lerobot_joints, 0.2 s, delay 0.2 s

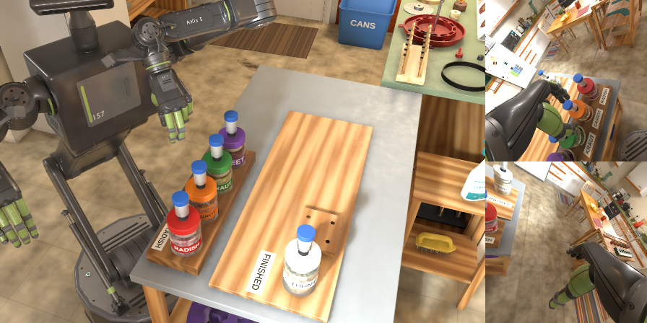R joints 53 83 -12 128 87 -97 39, 359 -351 281, 0 0 -100, 100 0 0, 96, tips 15 -12 123, 21 106 124, 4 106 125, -13 107 122, -28 104 102. L joints 123 28 -82 128 91 -91 91, 337 25 292, 0 0 -100, -98 18 0, 52, tips 15 -14 124, 24 -80 125, 6 -80 125, -10 -40 66, -21 -39 60. Torso joints 377. Base. Camera 1112 -414 991, -56 48 -68, 65 76 0
{"right_j1.pos": 53.4, "right_j2.pos": 83.1, "right_j3.pos": -12.3, "right_j4.pos": 127.7, "right_j5.pos": 87.3, "right_j6.pos": -97.3, "right_j7.pos": 39.3, "right_grip.pos": 100, "right_thumb_x.pos": 14.9, "right_thumb_y.pos": -12.0, "right_thumb_z.pos": 123.1, "right_index_x.pos": 21.1, "right_index_y.pos": 105.6, "right_index_z.pos": 124.2, "right_middle_x.pos": 3.9, "right_middle_y.pos": 106.3, "right_middle_z.pos": 125.3, "right_ring_x.pos": -12.5, "right_ring_y.pos": 106.7, "right_ring_z.pos": 121.6, "right_little_x.pos": -28.2, "right_little_y.pos": 104.4, "right_little_z.pos": 102.2, "left_j1.pos": 123.3, "left_j2.pos": 27.9, "left_j3.pos": -81.9, "left_j4.pos": 127.7, "left_j5.pos": 90.6, "left_j6.pos": -90.8, "left_j7.pos": 91.1, "left_grip.pos": 54, "left_thumb_x.pos": 15.1, "left_thumb_y.pos": -13.5, "left_thumb_z.pos": 124.4, "left_index_x.pos": 23.8, "left_index_y.pos": -80.4, "left_index_z.pos": 125.2, "left_middle_x.pos": 6.5, "left_middle_y.pos": -79.9, "left_middle_z.pos": 125.0, "left_ring_x.pos": -9.7, "left_ring_y.pos": -40.4, "left_ring_z.pos": 66.3, "left_little_x.pos": -20.8, "left_little_y.pos": -39.0, "left_little_z.pos": 59.6, "t1.pos": 376.6, "forward.pos": 0.0, "left.pos": 0.0, "turn_left.pos": 0.0}

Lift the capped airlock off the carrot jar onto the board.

{"right_j1.pos": 53.2, "right_j2.pos": 83.3, "right_j3.pos": -12.2, "right_j4.pos": 127.6, "right_j5.pos": 87.4, "right_j6.pos": -97.2, "right_j7.pos": 39.1, "right_grip.pos": 100, "right_thumb_x.pos": 14.9, "right_thumb_y.pos": -12.0, "right_thumb_z.pos": 123.1, "right_index_x.pos": 21.1, "right_index_y.pos": 105.6, "right_index_z.pos": 124.3, "right_middle_x.pos": 3.9, "right_middle_y.pos": 106.3, "right_middle_z.pos": 125.3, "right_ring_x.pos": -12.6, "right_ring_y.pos": 106.7, "right_ring_z.pos": 121.6, "right_little_x.pos": -28.2, "right_little_y.pos": 104.3, "right_little_z.pos": 102.2, "left_j1.pos": 116.1, "left_j2.pos": 33.8, "left_j3.pos": -87.6, "left_j4.pos": 123.4, "left_j5.pos": 80.6, "left_j6.pos": -86.1, "left_j7.pos": 81.0, "left_grip.pos": 54, "left_thumb_x.pos": 15.2, "left_thumb_y.pos": -12.9, "left_thumb_z.pos": 124.5, "left_index_x.pos": 23.8, "left_index_y.pos": -80.8, "left_index_z.pos": 125.3, "left_middle_x.pos": 6.5, "left_middle_y.pos": -80.5, "left_middle_z.pos": 125.1, "left_ring_x.pos": -9.8, "left_ring_y.pos": -41.0, "left_ring_z.pos": 66.0, "left_little_x.pos": -21.0, "left_little_y.pos": -39.4, "left_little_z.pos": 59.1, "t1.pos": 376.2, "forward.pos": -0.1, "left.pos": -0.1, "turn_left.pos": 0.0}
